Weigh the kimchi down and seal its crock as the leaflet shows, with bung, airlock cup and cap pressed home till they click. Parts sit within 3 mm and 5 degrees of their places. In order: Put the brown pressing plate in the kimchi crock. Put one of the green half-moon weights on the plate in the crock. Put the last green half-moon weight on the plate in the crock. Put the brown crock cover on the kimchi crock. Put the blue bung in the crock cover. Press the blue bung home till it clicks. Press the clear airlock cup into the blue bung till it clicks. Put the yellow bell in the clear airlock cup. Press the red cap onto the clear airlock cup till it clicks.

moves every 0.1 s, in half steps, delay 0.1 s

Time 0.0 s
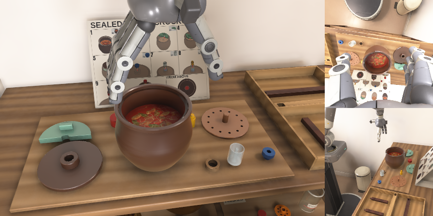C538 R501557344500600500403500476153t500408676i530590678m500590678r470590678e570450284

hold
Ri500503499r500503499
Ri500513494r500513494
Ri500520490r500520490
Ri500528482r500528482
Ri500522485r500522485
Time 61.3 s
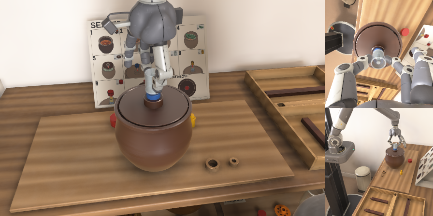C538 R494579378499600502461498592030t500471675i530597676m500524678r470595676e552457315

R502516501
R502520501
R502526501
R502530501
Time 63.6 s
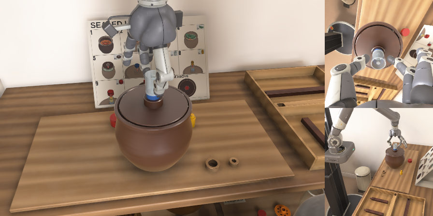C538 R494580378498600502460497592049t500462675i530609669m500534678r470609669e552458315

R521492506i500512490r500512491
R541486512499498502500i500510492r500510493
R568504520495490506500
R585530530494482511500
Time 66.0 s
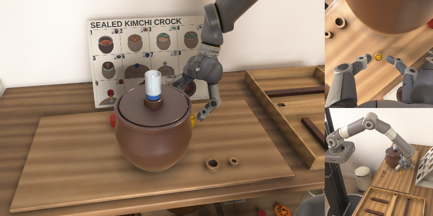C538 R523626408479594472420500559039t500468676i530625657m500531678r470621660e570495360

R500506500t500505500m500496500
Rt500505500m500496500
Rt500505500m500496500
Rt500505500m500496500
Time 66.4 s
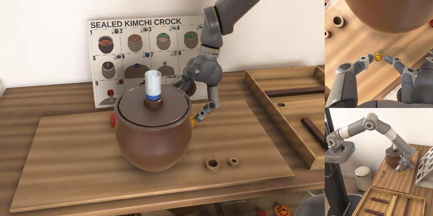C538 R523627408479594473420500559029t500474676i530625657m500526678r470621660e570496361

Rt500504500m500496500
Rt500504500m500496500
Rt500504500m500496500
Rt500504500m500496500
Rt500504500m500496500
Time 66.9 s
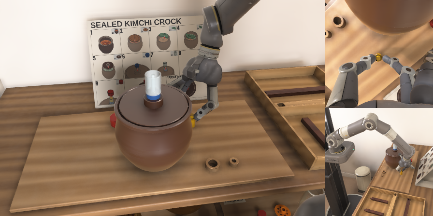C538 R523627408479594473420500559018t500480676i530625657m500520678r470621660e570496361

Rt500504500m500496500
Rt500504500m500496500
Rt500499500m500501500
R500496500t500503499i500499501m500495498r500503497
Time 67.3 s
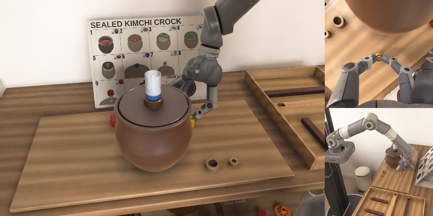C538 R523627408479594473420500559012t500483676i530625657m500517678r470621660e570496361

R500474500t500506497i500496504m500490496r500499501
R501448498t500509496i500491507m500486494r500495504
R501420498i500491507m500487495r500492506
R498404499t500509497i500492506r500492506
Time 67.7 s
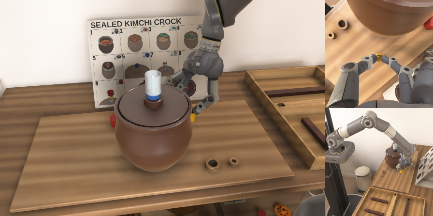C538 R523619408479594473420499559009t500483675i530618662m500516677r470618663e570492359

R495396496i500492506r500492506
R490396490i500492505r500492505
R482396484t500508497i500492505r500495504
R475400476498498499500i500492505r500498501
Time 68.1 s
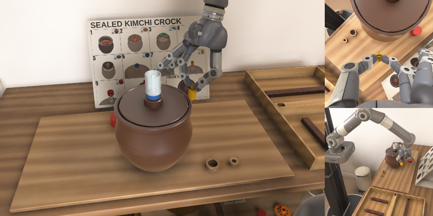C538 R522596406479594473420499560009t500484675i530609669m500516677r470607671e571480350

R468404470i500492505r500497502
R462410464498500499500
R457414457
R452420451
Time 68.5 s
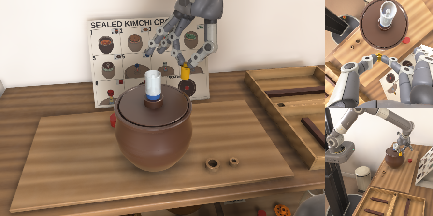C538 R514575399480594473420500559009t500484675i530601674m500516677r470604672e570469340

R446428446
R443434443
R440444441
R441462442
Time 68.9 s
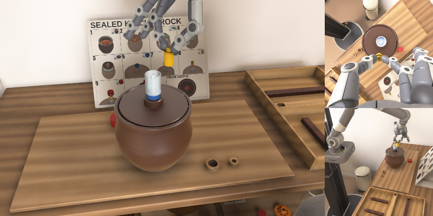C538 R502560387480594473420500559009t500484675i530600675m500516677r470604673e567461329

R457496457
R475524476
R490522493
R498508499
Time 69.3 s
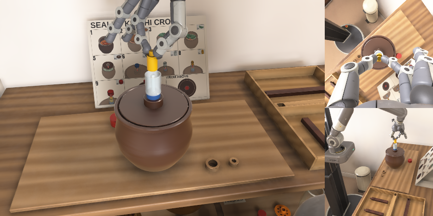C538 R494560379480594473419500559009t500484675i530600675m500516677r470604673e565459325

hold
hold
R502504501498500499500
R503510502497500498500
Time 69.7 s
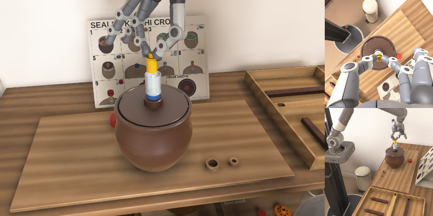C538 R494560378480594473419500559009t500484675i530600675m500516677r470604673e564459325

R502526501
R501540498
R501536498
R500526500
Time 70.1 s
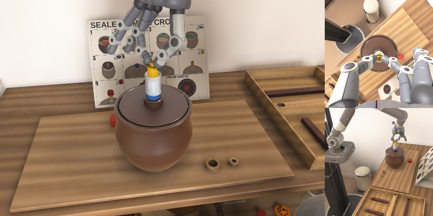C538 R494567379481594471419502559009t500484675i530600675m500516677r470604673e564461327

R500520500
R500516500
R500508500
hold
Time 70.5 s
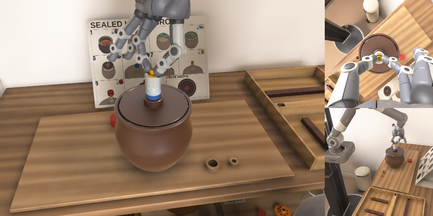C538 R494571379481594471419502559009t500484675i530600675m500516677r470604673e563462329

hold
Rt500504498m500494498
R500500500t500501500m500499500
Rt500498500m500502500
R500500500t500497500m500503500
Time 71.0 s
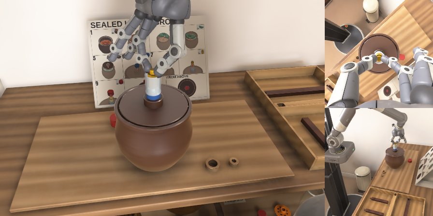C538 R494570378481594471419502559010t500483675i530600675m500516677r470604673e563462329

Rt500496500m500504500
Rt500493500i500507496m500507501r500506496
Ri500514491m500509501r500511493
Ri500519487m500510502r500515489
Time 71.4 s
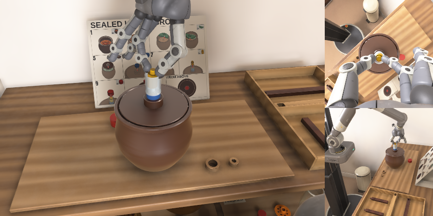C538 R494570378481594471419502559016t500479676i530601674m500518676r470604672e563462329

Ri500517488m500511502r500514489
R499496502t500495500i500512491m500515503
R492476507t500487500i500507494m500525502r500507494
R483458515500498500500t500480500m500532500
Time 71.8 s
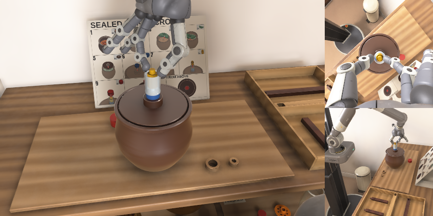C538 R494570378481594471419502559027t500474676i530621660m500524677r470620661e563462329

R461464538501494498500t500481500m500516499
R440484562502488497500i500504497m500504500
R427514572505484496500m500496500r500501499
R425536571507482498500i500503497
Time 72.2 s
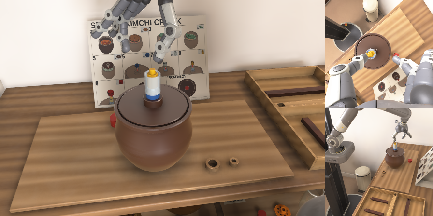C538 R486563386483594472417502555071t500455676i530622660m500549678r470624658e558467334

R432550566508480496500
R437564562510478497500
R443580555510478497500
R453590545511478499500
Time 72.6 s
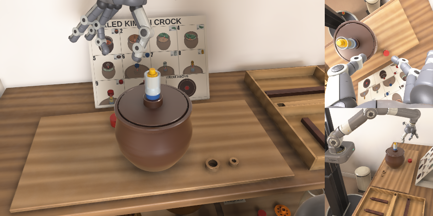C538 R471573401490596474409502542070t500453676i530625657m500546678r470624657e542488346

R466598532511476499500
R476604522510476500500
R486610512510478500500
R495610506510480500500
